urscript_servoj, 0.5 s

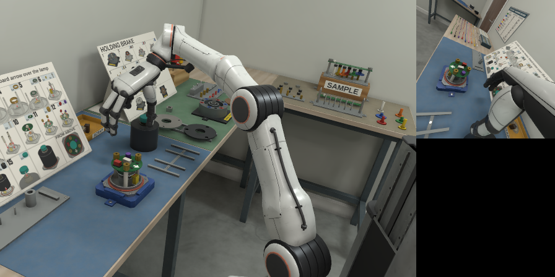R joints 57 33 56 -1 118 -134, 501 -420 980, 3 4 -100, 77 64 5, 111, tips 21 0 177, 34 132 178, 9 133 178, -14 57 94, -30 55 84. Torso joints 315. Base. Camera 355 604 1489, -8 -89 -45, -99 2 14
servoj([0.9947, 0.5679, 0.9707, -0.0087, 2.0654, -2.3305])
rq_move(48)
set_thumb([0.021, 0.000, 0.177])
set_index([0.034, 0.132, 0.178])
set_middle([0.009, 0.133, 0.178])
set_ring([-0.014, 0.057, 0.094])
set_little([-0.030, 0.055, 0.084])
set_torso([0.315])
set_base([0.000, 0.000, 0.0000])

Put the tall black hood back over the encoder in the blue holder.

servoj([1.1129, 0.6198, 0.8517, 0.0604, 1.8293, -1.9194])
rq_move(70)
set_thumb([0.021, 0.010, 0.177])
set_index([0.034, 0.126, 0.178])
set_middle([0.009, 0.128, 0.177])
set_ring([-0.014, 0.057, 0.091])
set_little([-0.030, 0.055, 0.082])
set_base([0.000, 0.000, -0.0006])
